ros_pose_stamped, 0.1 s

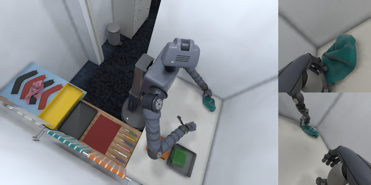R 483 -56 952, 17 20 -97, 64 72 26, 42, tips 15 18 124, 21 75 125, 4 75 125, -12 76 122, -28 78 109. L 583 414 827, 15 5 -99, -94 -31 -15, 36, tips 15 -21 125, 21 -72 125, 4 -72 125, -12 -73 122, -27 -75 109. Base. Camera 48 -497 2085, -10 38 -92, 85 51 12
right_pose: {position: {x: 0.4827, y: -0.0557, z: 0.9524}, orientation: {x: 0.350, y: 0.927, z: 0.123, w: 0.046}}
right_gripper: {position: 0.0422}
right_thumb: {thumb_x: 0.0155, thumb_y: 0.0181, thumb_z: 0.1241}
right_index: {index_x: 0.0211, index_y: 0.0755, index_z: 0.1251}
right_middle: {middle_x: 0.0040, middle_y: 0.0751, middle_z: 0.1252}
right_ring: {ring_x: -0.0125, ring_y: 0.0762, ring_z: 0.1216}
right_little: {little_x: -0.0275, little_y: 0.0779, little_z: 0.1092}
left_pose: {position: {x: 0.5831, y: 0.4143, z: 0.8271}, orientation: {x: -0.809, y: 0.583, z: -0.045, w: 0.063}}
left_gripper: {position: 0.0362}
left_thumb: {thumb_x: 0.0148, thumb_y: -0.0212, thumb_z: 0.1245}
left_index: {index_x: 0.0208, index_y: -0.0725, index_z: 0.1251}
left_middle: {middle_x: 0.0040, middle_y: -0.0723, middle_z: 0.1252}
left_ring: {ring_x: -0.0123, ring_y: -0.0730, ring_z: 0.1219}
left_little: {little_x: -0.0273, little_y: -0.0746, little_z: 0.1090}
base: {forward: 0.0000, left: 0.0000, turn_left: 0.000}

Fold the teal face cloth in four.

right_pose: {position: {x: 0.4827, y: -0.0558, z: 0.9525}, orientation: {x: 0.350, y: 0.927, z: 0.123, w: 0.047}}
right_gripper: {position: 0.0420}
right_thumb: {thumb_x: 0.0156, thumb_y: 0.0177, thumb_z: 0.1242}
right_index: {index_x: 0.0211, index_y: 0.0759, index_z: 0.1253}
right_middle: {middle_x: 0.0040, middle_y: 0.0750, middle_z: 0.1251}
right_ring: {ring_x: -0.0126, ring_y: 0.0765, ring_z: 0.1216}
right_little: {little_x: -0.0279, little_y: 0.0772, little_z: 0.1095}
left_pose: {position: {x: 0.5832, y: 0.4143, z: 0.8249}, orientation: {x: -0.809, y: 0.583, z: -0.045, w: 0.063}}
left_thumb: {thumb_x: 0.0150, thumb_y: -0.0211, thumb_z: 0.1245}
left_index: {index_x: 0.0207, index_y: -0.0725, index_z: 0.1251}
left_middle: {middle_x: 0.0040, middle_y: -0.0724, middle_z: 0.1252}
left_ring: {ring_x: -0.0123, ring_y: -0.0724, ring_z: 0.1218}
left_little: {little_x: -0.0272, little_y: -0.0748, little_z: 0.1090}
